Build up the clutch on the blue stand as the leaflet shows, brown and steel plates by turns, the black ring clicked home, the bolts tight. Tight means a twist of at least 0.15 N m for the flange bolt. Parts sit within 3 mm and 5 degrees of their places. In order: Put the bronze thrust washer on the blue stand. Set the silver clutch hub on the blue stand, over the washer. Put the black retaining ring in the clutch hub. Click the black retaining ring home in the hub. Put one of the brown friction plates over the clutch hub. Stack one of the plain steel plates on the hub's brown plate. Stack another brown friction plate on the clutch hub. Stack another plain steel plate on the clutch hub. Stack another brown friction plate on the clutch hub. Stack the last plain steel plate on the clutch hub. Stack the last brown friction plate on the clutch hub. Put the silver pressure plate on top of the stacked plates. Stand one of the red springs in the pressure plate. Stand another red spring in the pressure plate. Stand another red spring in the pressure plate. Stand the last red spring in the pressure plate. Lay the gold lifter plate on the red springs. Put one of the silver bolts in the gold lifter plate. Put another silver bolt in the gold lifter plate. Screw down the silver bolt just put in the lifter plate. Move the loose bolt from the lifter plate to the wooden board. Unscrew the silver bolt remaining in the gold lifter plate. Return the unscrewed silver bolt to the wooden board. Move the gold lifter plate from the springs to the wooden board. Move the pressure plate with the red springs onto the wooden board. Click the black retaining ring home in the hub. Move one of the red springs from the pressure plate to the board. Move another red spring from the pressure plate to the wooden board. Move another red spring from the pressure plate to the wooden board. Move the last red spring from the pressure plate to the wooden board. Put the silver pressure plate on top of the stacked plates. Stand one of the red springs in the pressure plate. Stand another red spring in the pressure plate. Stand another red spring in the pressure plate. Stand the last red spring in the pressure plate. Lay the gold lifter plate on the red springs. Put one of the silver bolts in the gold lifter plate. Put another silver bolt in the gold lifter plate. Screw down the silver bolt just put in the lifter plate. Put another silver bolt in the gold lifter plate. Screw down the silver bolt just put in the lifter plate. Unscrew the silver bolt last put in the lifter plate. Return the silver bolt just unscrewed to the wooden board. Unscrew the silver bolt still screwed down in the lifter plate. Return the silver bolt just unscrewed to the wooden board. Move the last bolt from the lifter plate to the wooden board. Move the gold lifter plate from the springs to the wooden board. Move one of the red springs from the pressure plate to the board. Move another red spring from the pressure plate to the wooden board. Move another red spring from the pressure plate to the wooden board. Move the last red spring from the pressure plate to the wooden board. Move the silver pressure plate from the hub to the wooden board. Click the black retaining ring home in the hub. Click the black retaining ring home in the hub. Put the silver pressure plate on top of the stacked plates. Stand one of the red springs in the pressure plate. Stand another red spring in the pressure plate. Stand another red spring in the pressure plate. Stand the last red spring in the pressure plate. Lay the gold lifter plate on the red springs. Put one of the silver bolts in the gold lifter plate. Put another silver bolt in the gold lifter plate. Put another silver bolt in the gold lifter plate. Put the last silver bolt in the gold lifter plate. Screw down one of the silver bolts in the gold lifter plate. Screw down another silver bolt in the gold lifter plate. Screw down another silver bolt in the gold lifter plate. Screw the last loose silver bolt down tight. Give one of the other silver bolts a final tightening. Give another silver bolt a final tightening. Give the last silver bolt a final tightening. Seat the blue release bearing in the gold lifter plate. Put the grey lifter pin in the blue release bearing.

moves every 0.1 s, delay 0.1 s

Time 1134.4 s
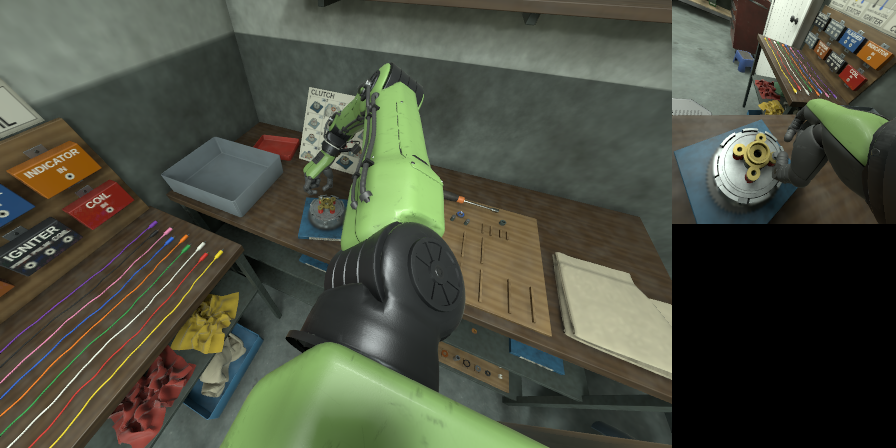C552 R490635388504599488411498454009t518529606i518564608m506544574r490540566e528546355 E434552

hold
hold
B500500499
B499500492
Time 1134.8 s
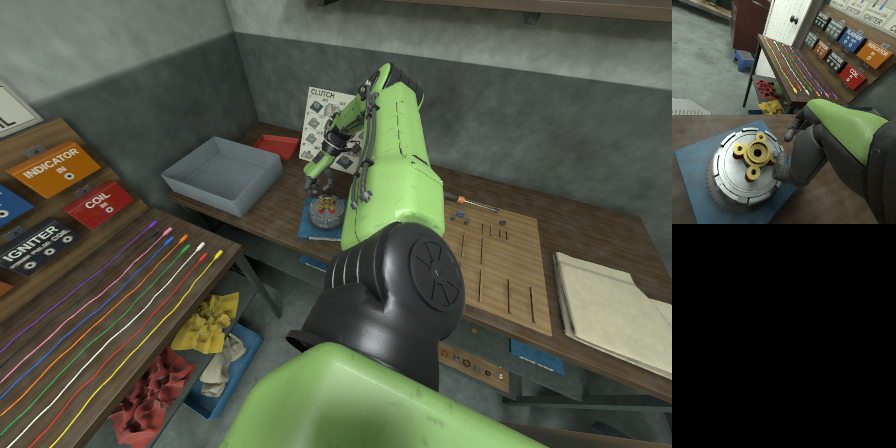C552 R490635388504599487411498454009t518529606i518564608m506544574r490540566e528546355 E434552

B498500478
R502500500 B497500463
B496500450
R503500500 B495500440
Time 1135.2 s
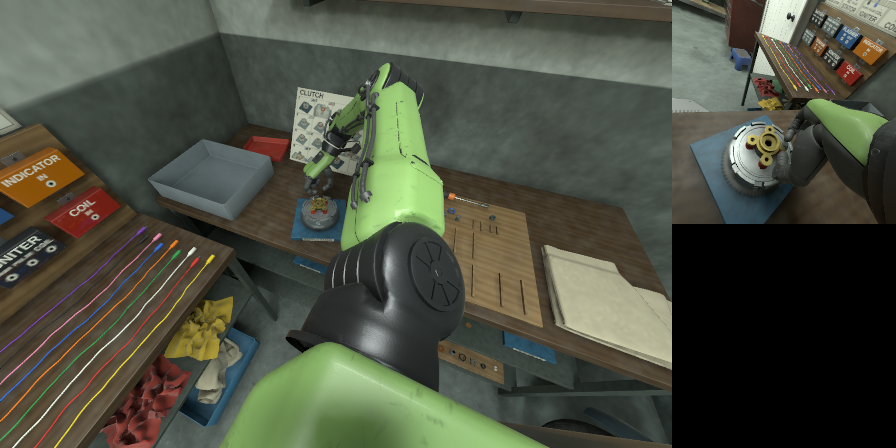C552 R490635388505599488411498454009t518529606i518564608m506544574r490540566e528546355 E434552

B495500433
B494500428
B494500427
B494500429
